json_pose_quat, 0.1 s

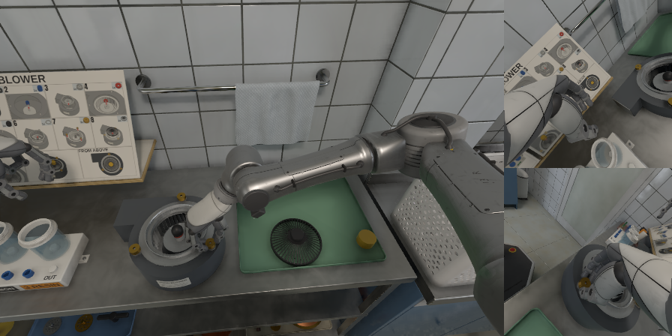R 453 72 115, -1 -2 -100, -27 96 -2, 17, tips 16 33 134, 26 67 135, 6 66 135, -11 45 61. L 530 438 278, 0 0 -100, -94 34 0, 40, tips 14 -22 134, 25 -79 135, 7 -79 135, -11 -43 71. Base. Camera 136 -5 662, 72 -7 -69, -9 -100 0
{"right": {"position": [0.453, 0.072, 0.115], "rotation": [0.005, 0.136, -0.991, 0.009], "gripper": 0.017, "thumb": [0.016, 0.033, 0.134], "index": [0.026, 0.067, 0.135], "middle": [0.006, 0.066, 0.135], "ring": [-0.011, 0.045, 0.061]}, "left": {"position": [0.530, 0.438, 0.278], "rotation": [0.000, 0.574, -0.819, 0.002], "gripper": 0.040, "thumb": [0.014, -0.022, 0.134], "index": [0.025, -0.079, 0.135], "middle": [0.007, -0.079, 0.135], "ring": [-0.011, -0.043, 0.071]}, "base": [0.000, 0.000, 0.000]}

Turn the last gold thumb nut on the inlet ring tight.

{"right": {"position": [0.453, 0.071, 0.115], "rotation": [0.001, -0.086, -0.996, 0.001], "gripper": 0.002, "thumb": [0.017, 0.049, 0.129], "index": [0.024, 0.058, 0.132], "middle": [0.006, 0.058, 0.132], "ring": [-0.011, 0.047, 0.060]}, "left": {"position": [0.530, 0.437, 0.278], "rotation": [0.000, 0.574, -0.819, 0.001], "gripper": 0.041, "ring": [-0.011, -0.044, 0.071]}}
